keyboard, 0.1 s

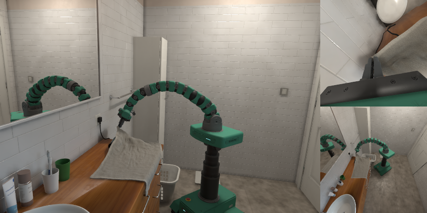R -324 520 1686, -41 91 1, 75 34 -56, 4. Camera 799, 1 20 98, 100 -3 0

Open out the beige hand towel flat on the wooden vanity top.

> f4 x4
